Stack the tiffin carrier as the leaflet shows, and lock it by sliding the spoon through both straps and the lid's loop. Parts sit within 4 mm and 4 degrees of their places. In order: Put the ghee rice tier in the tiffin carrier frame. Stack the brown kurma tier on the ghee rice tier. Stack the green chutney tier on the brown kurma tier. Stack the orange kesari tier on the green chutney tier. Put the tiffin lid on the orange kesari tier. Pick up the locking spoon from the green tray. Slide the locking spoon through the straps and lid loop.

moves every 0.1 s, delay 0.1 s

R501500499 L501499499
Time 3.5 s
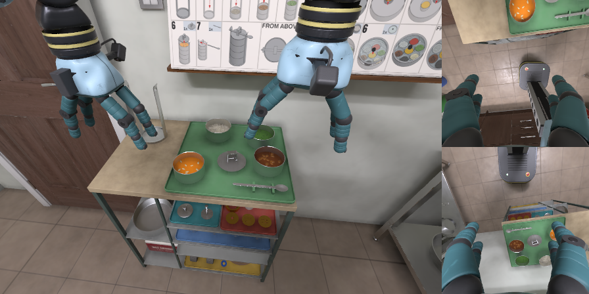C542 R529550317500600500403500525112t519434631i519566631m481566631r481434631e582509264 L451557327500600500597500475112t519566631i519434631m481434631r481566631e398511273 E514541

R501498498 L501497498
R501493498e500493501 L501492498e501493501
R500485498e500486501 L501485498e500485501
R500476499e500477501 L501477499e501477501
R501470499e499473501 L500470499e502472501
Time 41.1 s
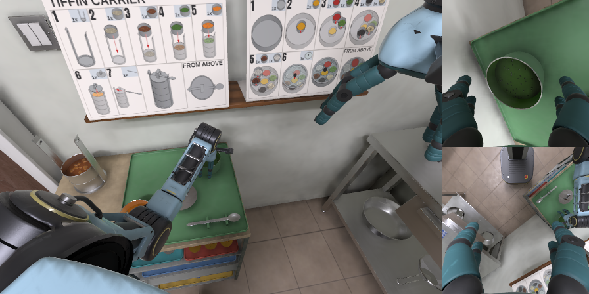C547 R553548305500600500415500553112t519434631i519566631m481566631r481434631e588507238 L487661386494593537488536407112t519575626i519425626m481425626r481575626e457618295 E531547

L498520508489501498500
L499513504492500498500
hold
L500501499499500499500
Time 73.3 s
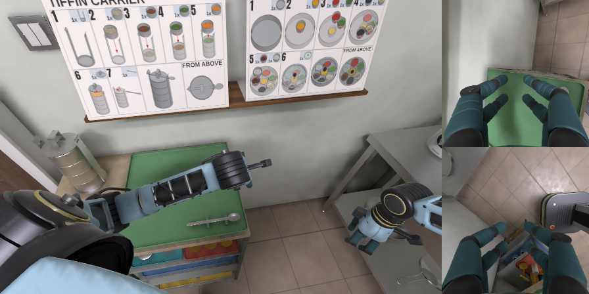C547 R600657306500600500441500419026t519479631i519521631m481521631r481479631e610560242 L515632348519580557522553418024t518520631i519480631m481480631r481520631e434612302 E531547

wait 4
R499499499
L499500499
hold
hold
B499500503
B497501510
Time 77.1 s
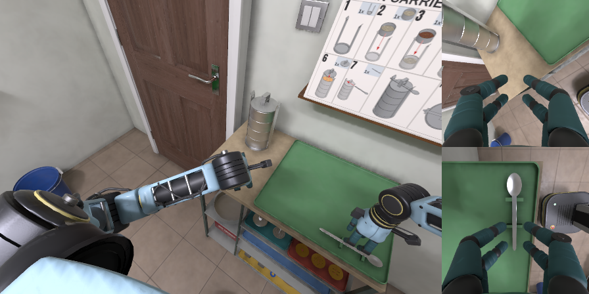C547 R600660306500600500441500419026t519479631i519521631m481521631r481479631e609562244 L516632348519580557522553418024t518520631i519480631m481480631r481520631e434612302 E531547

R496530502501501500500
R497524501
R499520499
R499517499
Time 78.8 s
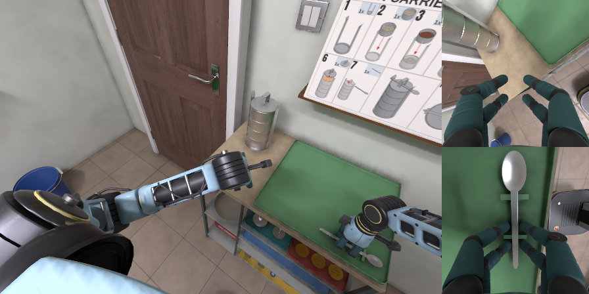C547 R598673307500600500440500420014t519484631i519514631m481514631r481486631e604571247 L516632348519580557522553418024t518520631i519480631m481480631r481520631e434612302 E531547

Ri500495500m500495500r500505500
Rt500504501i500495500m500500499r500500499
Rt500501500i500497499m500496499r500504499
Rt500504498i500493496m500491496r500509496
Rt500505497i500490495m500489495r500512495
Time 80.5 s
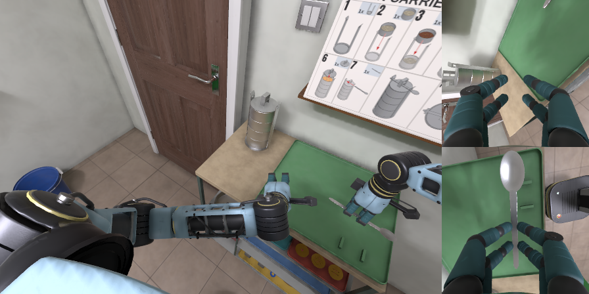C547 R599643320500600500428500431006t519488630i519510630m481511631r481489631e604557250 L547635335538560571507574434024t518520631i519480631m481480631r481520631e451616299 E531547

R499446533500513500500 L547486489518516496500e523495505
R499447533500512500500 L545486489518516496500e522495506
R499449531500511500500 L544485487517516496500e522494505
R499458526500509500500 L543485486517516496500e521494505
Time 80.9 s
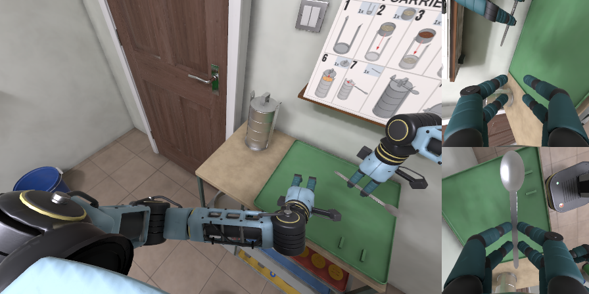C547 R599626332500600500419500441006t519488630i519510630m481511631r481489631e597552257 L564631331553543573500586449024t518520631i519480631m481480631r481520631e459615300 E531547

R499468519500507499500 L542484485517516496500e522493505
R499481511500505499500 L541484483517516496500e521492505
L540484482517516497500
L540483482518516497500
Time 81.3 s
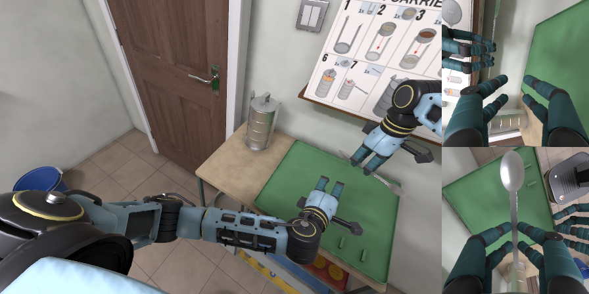C547 R599614339500600500414500449006t519488630i519510630m481511631r481489631e587551264 L578625326566527570496594467024t518520631i519480631m481480631r481520631e466613301 E531547

L539483481518516497500
L539483481517516496500
L537483481517515497500
L532486484514513497500e521488504
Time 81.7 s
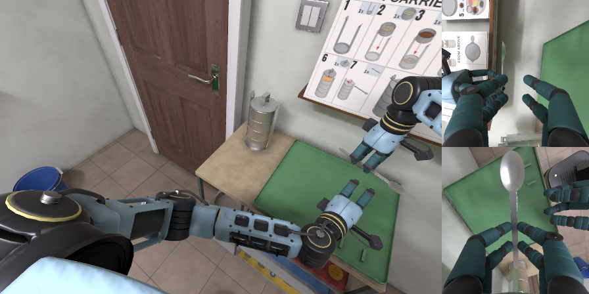C547 R599614340500600500414500450006t519488630i519510630m481511631r481489631e586551265 L592620320578511561496599487024t518520631i519480631m481480631r481520631e473610302 E531547

L525489488512511498500
L515492493
hold
L501498498
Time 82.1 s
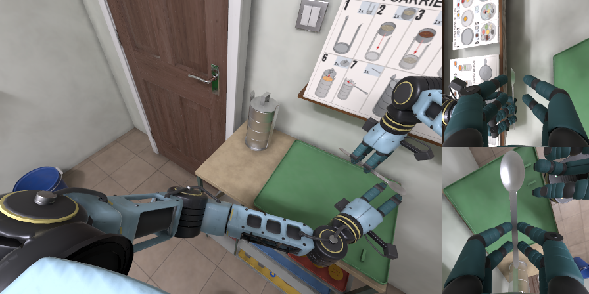C547 R599613340500600500414500450006t519488630i519510630m481511631r481489631e586551265 L601616316586501551498600502024t518520631i519480631m481480631r481520631e479607303 E531547

hold
hold
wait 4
R498499497 L498499500
hold
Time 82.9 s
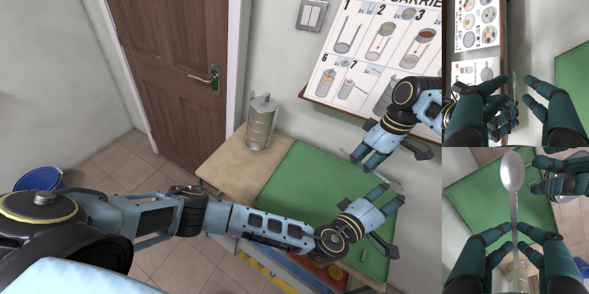C547 R599613340500600500414500450006t519488630i519510630m481511631r481489631e586551265 L602615315586500550498600503024t518520631i519480631m481480631r481520631e480607303 E531547

R498499497
hold
hold
hold
Rt500505498i500493498 L505498502
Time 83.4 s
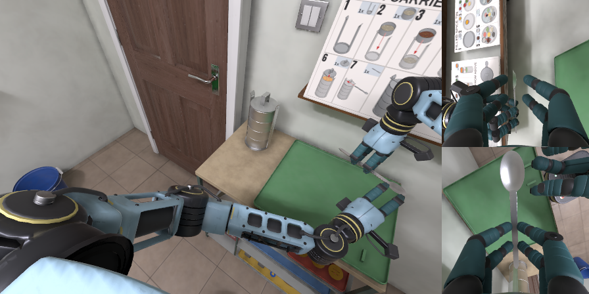C547 R599613340500600500414500450006t519488630i519510630m481511631r481489631e587551264 L602615315586500550498600503024t518520631i519480631m481480631r481520631e479607303 E531547

L510498506
L514497509500499500500
L515498510499499500500
L514497509
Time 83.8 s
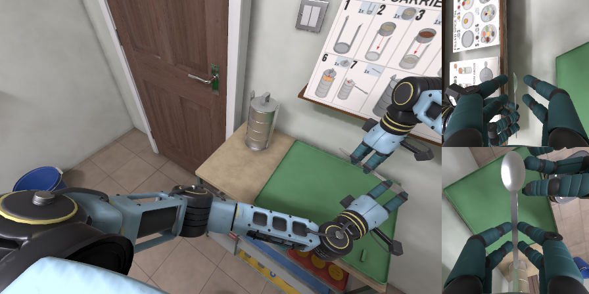C547 R599613340500600500414500450006t519488630i519510631m481511631r481489631e587551264 L605615318586500551498600503024t518520631i519480631m481480631r481520631e482606302 E531547

L512498507499499500500
L507498504
hold
hold
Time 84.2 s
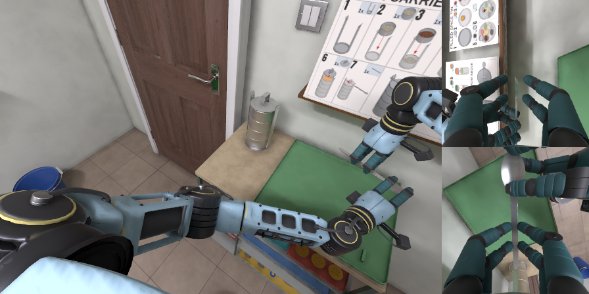C547 R599613340500600500414500450006t519488630i519510631m481511631r481489631e587551264 L609615320586501552498600502024t518520631i519480631m481480631r481520631e486604301 E531547

L499499500t500495500i500505500m500505500r500494500
Ri500492497
Lt500495500i500505500m500505500r500494500
Lt500495500i500505500m500505500r500494500
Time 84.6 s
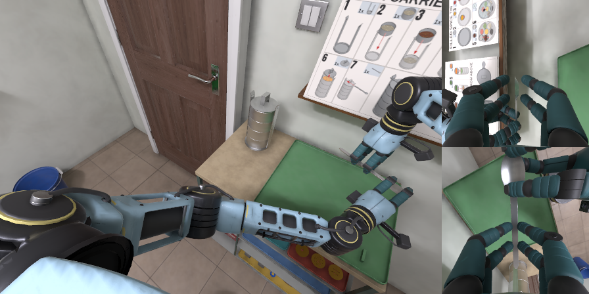C547 R599613340500600500414500450006t519488630i519510631m481511631r481489631e587551264 L609615320586501552498600502016t518516631i519484631m481484631r481516631e487604301 E531547

Lt500495500i500505500m500505500r500494500
Lt500495500i500505500m500505500r500494500
Lt500494500i500505500m500505500r500494500
Lt500495500i500505500m500505500r500494500
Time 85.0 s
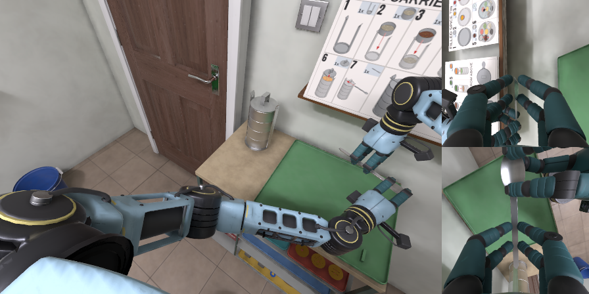C547 R599613340500600500414500450006t519488630i519510631m481511631r481489631e587551264 L609615320586501552498600502005t518511631i519489631m481489631r481510632e487604301 E531547

Rt500504498i500494497m500493497r500508497 Lt500494500i500505500m500505500r500499500
Rt500501499i500498499m500498499r500503499 Lt500498499i500502499m500502499r500496498
Rt500499500i500501500m500501500r500499500 Lt500496498i500507497m500506497r500491496
Rt500497500i500503500m500503500r500497500 Lt500494496i500511494m500510495r500487494
Rt500495500i500505500m500505500r500495500
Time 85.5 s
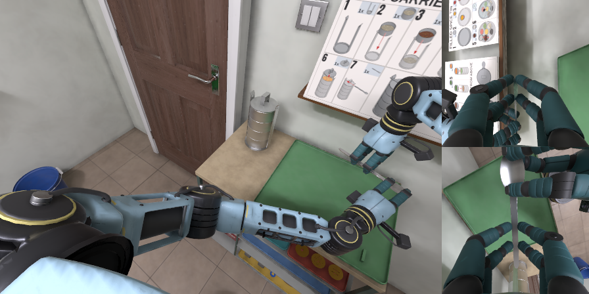C547 R599613340500600500414500450008t519487630i519511631m481512631r481489631e587551264 L609615320586501552498600502000t518507631i519491632m481492631r481508632e487604301 E531547

Rt500493501i500509500m500507500r500492500 Lm500509496
Rt500496501i500507500r500494500 Lr500489495
Ri500504500m500503500 Li500509496
R498497498r500499500
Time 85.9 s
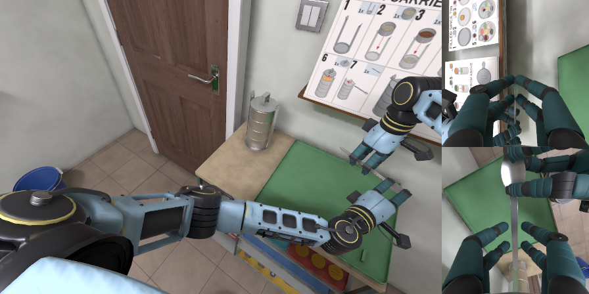C547 R599613340500600500414500450021t519481631i519518631m481518631r481482631e587551264 L609615320586501552498600502000t519507631i519492631m481492631r481507631e487604301 E531547

R498487498
R498474497 L498499501
R499459496 L495500510500498500500
R499450491 L490501522500497500500
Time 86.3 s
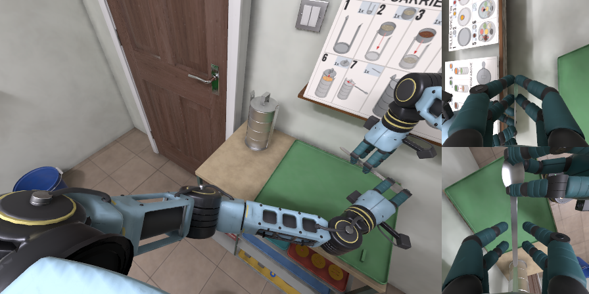C547 R599610340500600500414500450022t519481631i519519631m481519631r481481631e587549264 L609615320586501552498600502000t519507631i519492631m481492631r481507631e487604301 E531547

R499447480 L485503537501494500500
R499452467e531464467 L481505548501493500500e491495514
R499461453500500500500e540465455 L479506554501492500500e491494515
R500469444e540470448 L477506556500491500500e491494515
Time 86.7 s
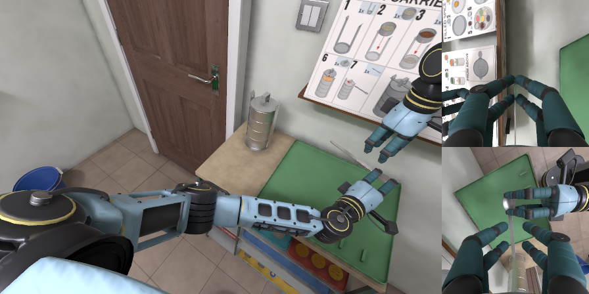C547 R599594335501600500414501450022t519481631i519519631m481519631r481481631e593539258 L606616330583501556498600502000t519507631i519492631m481492631r481507631e485603303 E531547

R501475439e537478444 L476506557500491500500
R501477438e531483446 L476505557501491500500
R500479441e525488449 L475506558501491500500
R499480446e520492453 L474505557501491499500
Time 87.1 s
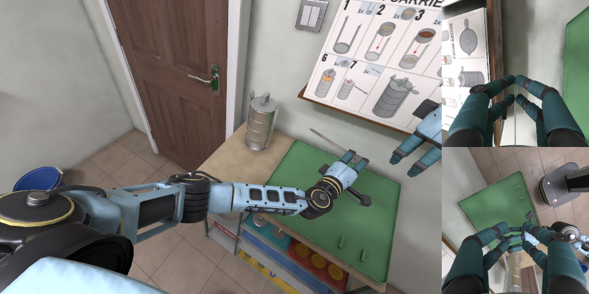C547 R599585317501600501413502450022t519481631i519519631m481519631r481481631e606530240 L598618350577501564497600502000t519507630i519492631m481492631r481507631e481602309 E531547

R499484456e514495464 L475505555500491499500
R499488467 L477505550500492500500
R499493480 L481504541500493500500
L485503530500495500500
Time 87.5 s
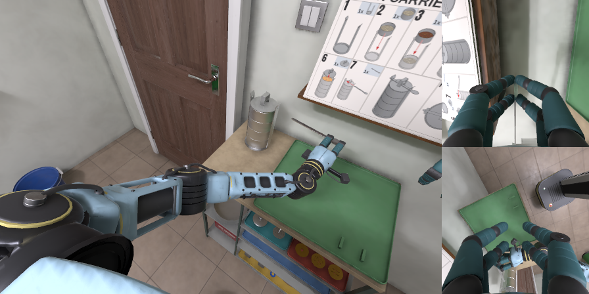C547 R600579302501600501413501450022t519481631i519519631m481519631r481481631e611528226 L591620368570500571498600503000t519507630i519492631m481492631r481507631e480599312 E531547

L490502517
L494500508500498500500
hold
hold
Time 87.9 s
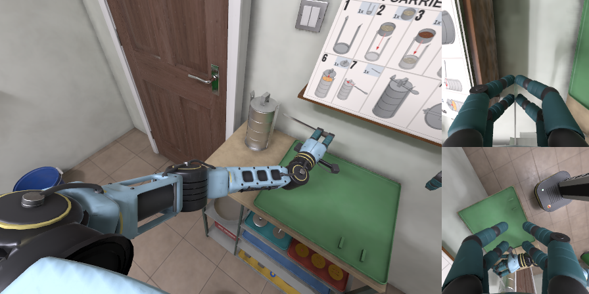C547 R600579299500600500413500450022t519481631i519519631m481519631r481481631e612528223 L587621376567500574498600503000t519507630i519492631m481492631r481507631e480598312 E531547

hold
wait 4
R499499500
hold
hold
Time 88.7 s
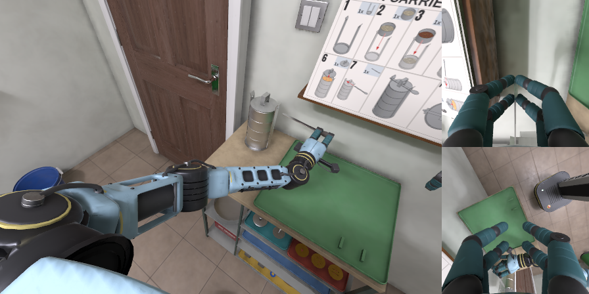C547 R600579299500600500414500450022t519481631i519519631m481519631r481481631e612528224 L587621376567500574498600503000t519507630i519492631m481492631r481507631e481598312 E531547

R498500500
hold
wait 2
L499499507
L499500515499500499500
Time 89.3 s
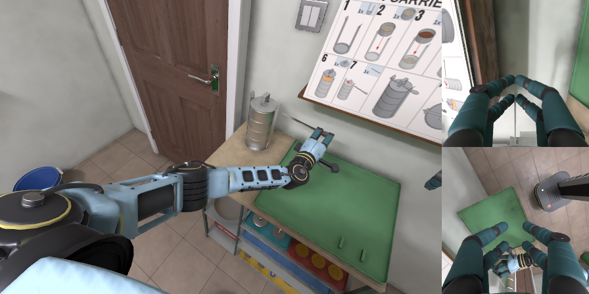C547 R600579300500600500414500450022t519481631i519519631m481519631r481481631e612528224 L587621376567500574498600502000t519507630i519492631m481492631r481507631e481598312 E531547

L500499522
L499499523498499499500
L495499521
L491499518
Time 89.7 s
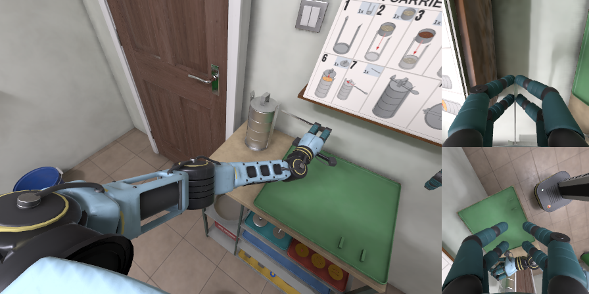C547 R600579300500600500414500450022t519481631i519519631m481519631r481481631e612528224 L588621383567500575499600501000t519507630i519492631m481492631r481507631e484595312 E531547

L486499515
L483499515
L478499517t500495498m500510495
L475499519
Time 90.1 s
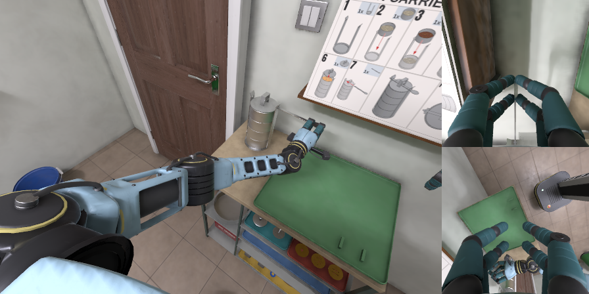C547 R600579300500600500414500450022t519481631i519519631m481519631r481481631e612528224 L584622389566500575499600501000t519507630i519492631m481492631r481507631e484594314 E531547

L472499522
L471498523
L470498523
R499499499 L471498522
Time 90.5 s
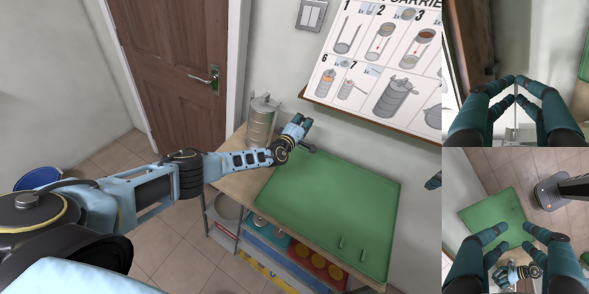C547 R600579300500600500414500450022t519481631i519519631m481519631r481481631e612528224 L576622397566500575499600501000t519507631i519492631m481493631r481507631e478594317 E531547

L473499520
L477499517
L485499511
hold
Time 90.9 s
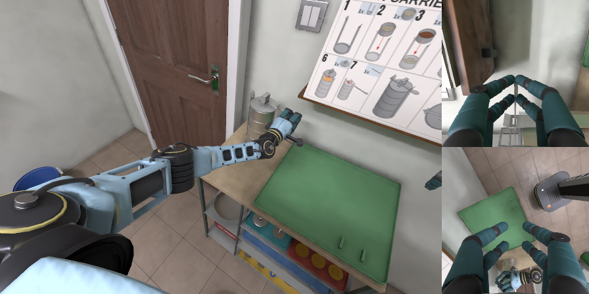C547 R600579300500600500414500450022t519481631i519519631m481519631r481481631e612528224 L568622403566500575499600501000t519507631i519492631m481493631r481507631e473593320 E531547

L496498501
L498498499
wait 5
L499498497
hold
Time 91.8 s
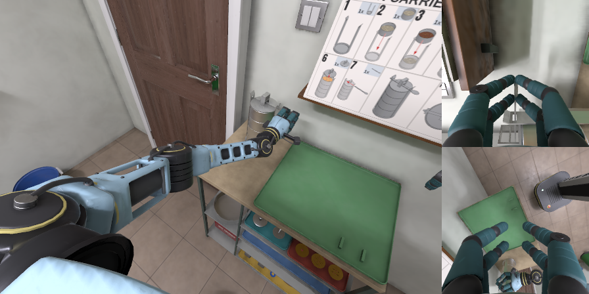C547 R600579300500600500414500450022t519481631i519519631m481519631r481481631e612528224 L567622405566500575499600501000t519507631i519492631m481493631r481507631e472593321 E531547

hold
L498498498
hold
hold
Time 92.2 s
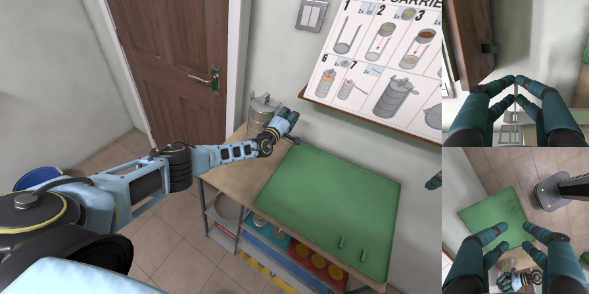C547 R600579300500600500414500450022t519481631i519519631m481519631r481481631e612528224 L567621404566500575499600501000t519507631i519492631m481493631r481507631e472593321 E531547

hold
L495498501
L491498505
L488498507500501499500
L487498509
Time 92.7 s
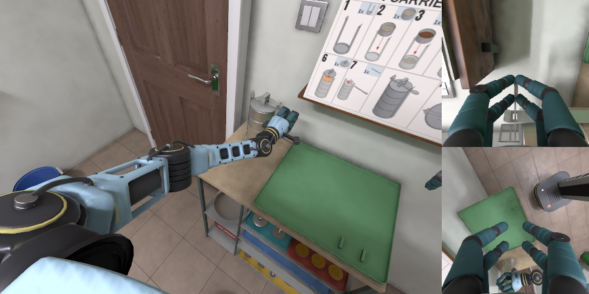C547 R600579300500600500414500450022t519481631i519519631m481519631r481481631e612528224 L566621405566500575499600501000t519507631i519492631m481493631r481507631e471593321 E531547

L488499508
L490499507t500497499i500506498m500507497r500491496
L493499504t500499500i500502499m500502499r500497499
L495499501t500501500i500499500m500499500r500501500
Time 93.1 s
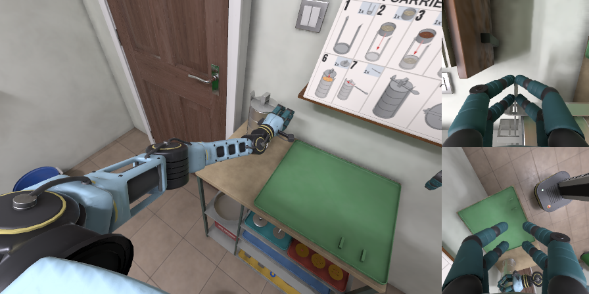C547 R600579300500600500414500450022t519481631i519519631m481519631r481481631e612528224 L562621408567500574500600500000t519507631i519492631m481492631r481507631e470592322 E531547

Lt500503500i500497500m500497500r500503500
Lt500505500i500495500m500495500r500505500
Lt500511500i500490500m500490500r500512499
Lt500509500i500493500m500492500r500509499
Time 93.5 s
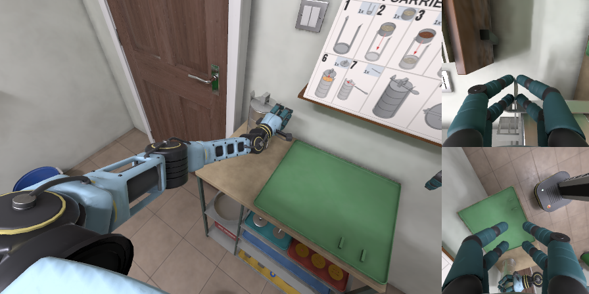C547 R600579300500600500414500450022t519481631i519519631m481519631r481481631e612528224 L561622409567500574500600501005t519510631i519489631m481490631r481510632e469592323 E531547

Lt500505500
Lm500498500r500502500
hold
L501498497
L508499490
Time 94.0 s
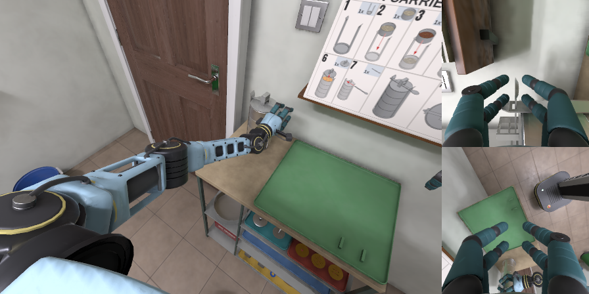C547 R600579300500600500414500450022t519481631i519519631m481519631r481481631e612528224 L561622409567500574500600501019t519518631i519482631m481482631r481518631e470592323 E531547

L517499482
L524500475
L527501472
L522507476
